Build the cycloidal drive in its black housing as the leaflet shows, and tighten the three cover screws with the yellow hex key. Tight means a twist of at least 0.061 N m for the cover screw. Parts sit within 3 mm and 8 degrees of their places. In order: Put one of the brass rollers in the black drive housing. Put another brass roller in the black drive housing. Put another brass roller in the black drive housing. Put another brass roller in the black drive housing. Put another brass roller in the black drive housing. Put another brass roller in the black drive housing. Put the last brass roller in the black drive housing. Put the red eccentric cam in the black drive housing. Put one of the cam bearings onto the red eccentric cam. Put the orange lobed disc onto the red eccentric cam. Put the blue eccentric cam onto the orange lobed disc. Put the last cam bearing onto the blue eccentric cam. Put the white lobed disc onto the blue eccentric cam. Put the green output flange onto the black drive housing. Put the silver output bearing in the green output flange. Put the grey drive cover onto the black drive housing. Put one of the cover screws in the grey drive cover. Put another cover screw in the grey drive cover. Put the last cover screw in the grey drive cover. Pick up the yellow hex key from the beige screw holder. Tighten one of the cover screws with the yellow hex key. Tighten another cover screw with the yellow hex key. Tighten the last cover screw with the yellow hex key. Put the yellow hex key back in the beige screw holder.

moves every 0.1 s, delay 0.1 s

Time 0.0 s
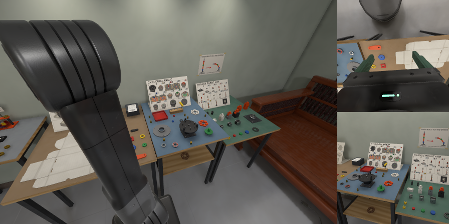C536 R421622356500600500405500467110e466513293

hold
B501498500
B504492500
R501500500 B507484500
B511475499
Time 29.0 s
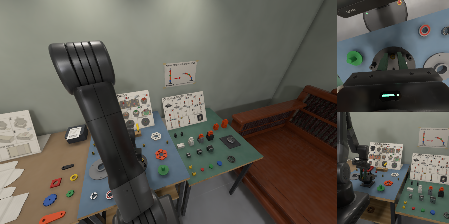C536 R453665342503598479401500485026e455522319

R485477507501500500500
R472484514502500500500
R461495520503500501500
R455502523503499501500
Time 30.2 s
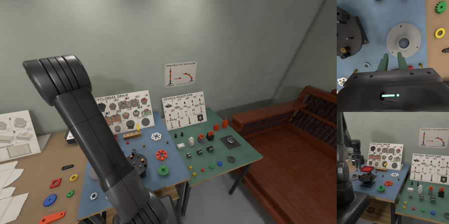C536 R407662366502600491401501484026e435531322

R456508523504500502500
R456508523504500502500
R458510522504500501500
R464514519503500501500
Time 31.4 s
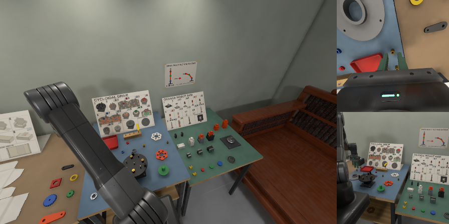C536 R375675384500600500401500484026e414551332

hold
hold
R502498499
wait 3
R501506500
R501512500
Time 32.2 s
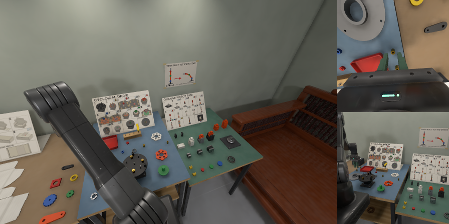C536 R375675384500600500401500484026e415551332

R501515500
R501514500
R501512499
R501507500
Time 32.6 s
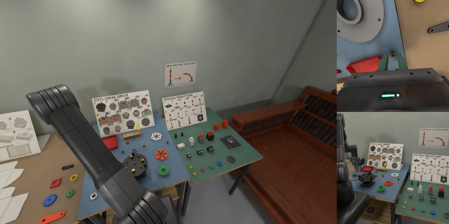C536 R375681384500600500401500484026e412554334

R501503500
hold
hold
R501499499
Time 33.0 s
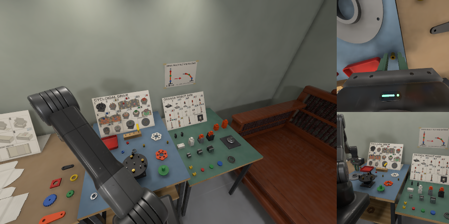C536 R375684384500600500401500484026e412556334

R501499499500500501474
hold
hold
hold
hold
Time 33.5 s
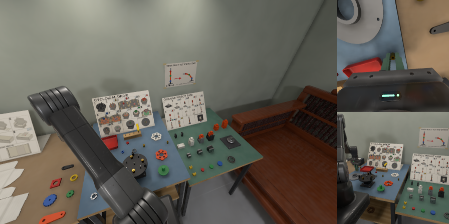C536 R375684384499600500401499484013e412555334

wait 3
R502491499
R504482498
R514474494
R526470489
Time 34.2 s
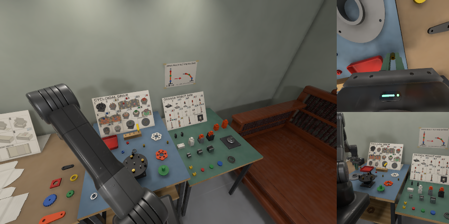C536 R376679383499600500401499484013e413553333

R537472484
R545479481
R549483480
R549483480
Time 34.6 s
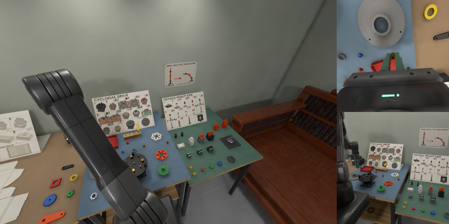C536 R392668376499600500401499484013e424540327

R548482479
R549482479
R549483479
R549483480
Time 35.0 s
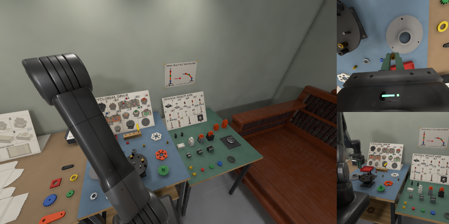C536 R413661368499600500401499484013e438528321

R548483480
R547484480
R542491482
R533499485
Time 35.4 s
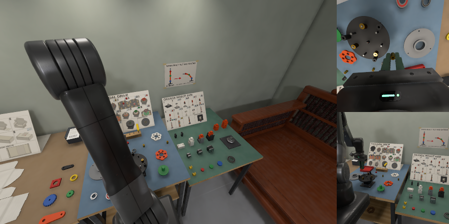C536 R433654359499600500401499484013e452520312

R520507491
R509510496
R502508499
hold
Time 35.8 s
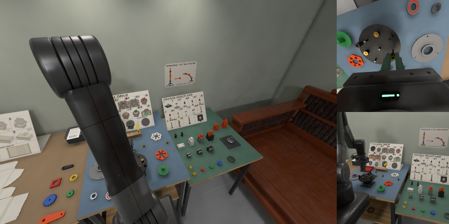C536 R440657356499600500401499484013e455519311

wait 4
R500500500
hold
R500500500
hold
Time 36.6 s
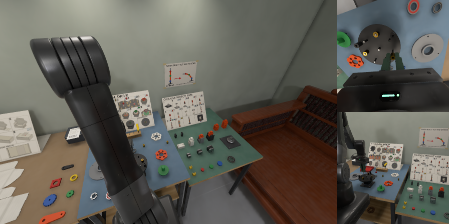C536 R440658356499600500401499484013e455519311

hold
R500501499
R500503499
R500504499
R501505499
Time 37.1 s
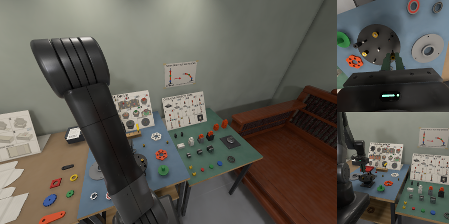C536 R440659356499600500401499484013e454519312

R501505499
R500505500
R500505500
R501504499
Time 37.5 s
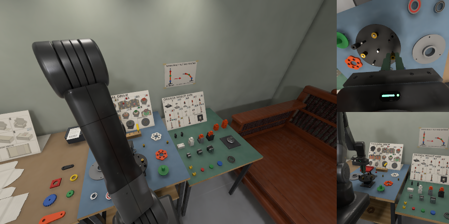C536 R440661356500600500401499484013e453520314

R500504499
R500505500
R500505500
R500505500
